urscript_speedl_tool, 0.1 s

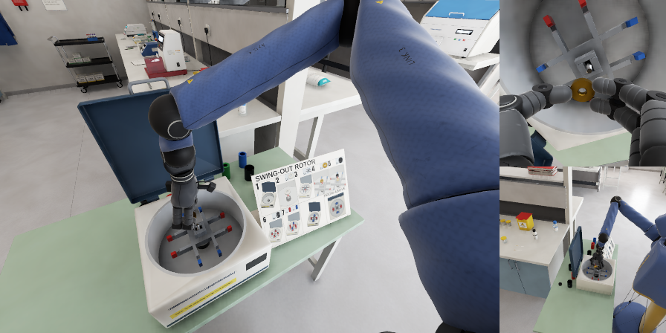R -193 538 387, -9 100 2, -1 2 -100, 25, tips 0 -26 159, 15 21 160, -15 21 161. Base. Head -11 40. Camera 738, 0 65 76, 100 0 0

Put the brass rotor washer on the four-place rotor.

speedl(in_tool([-0.001, 0.028, 0.035, 0.02, 0.03, 0.00]), a=5)
rq_move(239)
set_thumb([0.000, 0.000, 0.000])
set_index([0.000, 0.000, 0.000])
set_middle([0.000, 0.000, 0.000])
set_base([0.000, 0.000, 0.00])
set_head([0.00, 0.00])
